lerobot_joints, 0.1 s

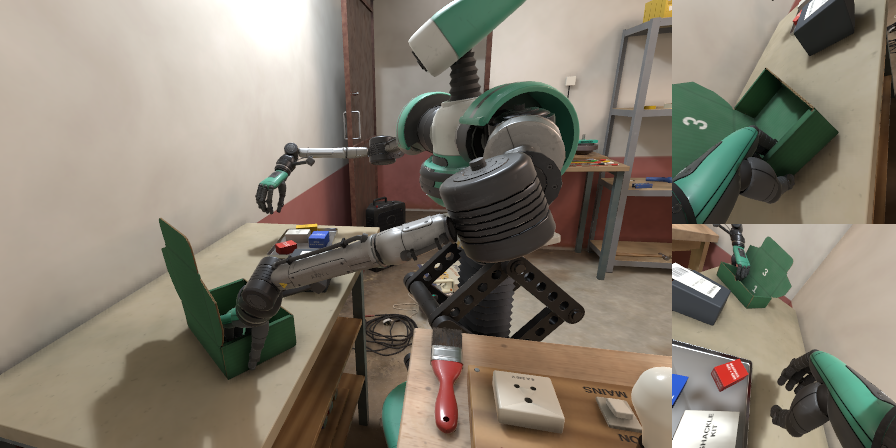R joints 34 70 -21 80 110 -67 -60, 523 -416 128, 11 13 -98, 62 77 17, 29, tips 14 25 124, 21 69 125, 4 69 125, -13 70 121, -28 72 109. L joints 88 59 -105 90 107 -33 -48, 547 228 18, 13 6 -99, -45 89 0, 5, tips 14 -36 124, 20 -56 125, 4 -56 125, -12 -54 122, -27 -54 109. Torso joints 241. Base. Camera 425 812 456, -9 -95 -31, -99 11 -6
{"right_j1.pos": 33.7, "right_j2.pos": 69.7, "right_j3.pos": -20.7, "right_j4.pos": 80.4, "right_j5.pos": 110.4, "right_j6.pos": -66.6, "right_j7.pos": -60.5, "right_grip.pos": 30, "right_thumb_x.pos": 14.4, "right_thumb_y.pos": 25.2, "right_thumb_z.pos": 123.7, "right_index_x.pos": 21.3, "right_index_y.pos": 68.7, "right_index_z.pos": 125.0, "right_middle_x.pos": 3.7, "right_middle_y.pos": 69.4, "right_middle_z.pos": 125.1, "right_ring_x.pos": -12.7, "right_ring_y.pos": 69.6, "right_ring_z.pos": 121.1, "right_little_x.pos": -27.8, "right_little_y.pos": 71.6, "right_little_z.pos": 109.5, "left_j1.pos": 88.2, "left_j2.pos": 58.6, "left_j3.pos": -105.0, "left_j4.pos": 89.9, "left_j5.pos": 107.2, "left_j6.pos": -32.9, "left_j7.pos": -48.1, "left_grip.pos": 6, "left_thumb_x.pos": 13.9, "left_thumb_y.pos": -35.8, "left_thumb_z.pos": 124.3, "left_index_x.pos": 20.2, "left_index_y.pos": -56.4, "left_index_z.pos": 124.5, "left_middle_x.pos": 4.1, "left_middle_y.pos": -56.1, "left_middle_z.pos": 124.9, "left_ring_x.pos": -12.4, "left_ring_y.pos": -54.2, "left_ring_z.pos": 122.1, "left_little_x.pos": -27.4, "left_little_y.pos": -54.0, "left_little_z.pos": 108.8, "t1.pos": 240.6, "forward.pos": 0.0, "left.pos": 0.0, "turn_left.pos": 0.0}

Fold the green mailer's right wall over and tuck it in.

{"right_j1.pos": 33.7, "right_j2.pos": 69.7, "right_j3.pos": -20.7, "right_j4.pos": 80.4, "right_j5.pos": 110.4, "right_j6.pos": -66.6, "right_j7.pos": -60.5, "right_grip.pos": 30, "right_thumb_x.pos": 14.5, "right_thumb_y.pos": 25.0, "right_thumb_z.pos": 123.8, "right_index_x.pos": 21.3, "right_index_y.pos": 68.7, "right_index_z.pos": 125.1, "right_middle_x.pos": 3.7, "right_middle_y.pos": 69.4, "right_middle_z.pos": 125.1, "right_ring_x.pos": -12.7, "right_ring_y.pos": 69.5, "right_ring_z.pos": 121.2, "right_little_x.pos": -27.7, "right_little_y.pos": 71.0, "right_little_z.pos": 109.5, "left_j1.pos": 88.4, "left_j2.pos": 58.8, "left_j3.pos": -105.0, "left_j4.pos": 90.1, "left_j5.pos": 107.2, "left_j6.pos": -33.3, "left_j7.pos": -47.9, "left_grip.pos": 7, "left_thumb_x.pos": 13.9, "left_thumb_y.pos": -34.8, "left_thumb_z.pos": 124.3, "left_index_x.pos": 20.2, "left_index_y.pos": -58.0, "left_index_z.pos": 124.5, "left_middle_x.pos": 4.1, "left_middle_y.pos": -57.6, "left_middle_z.pos": 124.9, "left_ring_x.pos": -12.4, "left_ring_y.pos": -55.7, "left_ring_z.pos": 122.1, "left_little_x.pos": -27.3, "left_little_y.pos": -55.4, "left_little_z.pos": 108.8, "t1.pos": 240.5, "forward.pos": 0.0, "left.pos": 0.0, "turn_left.pos": 0.0}
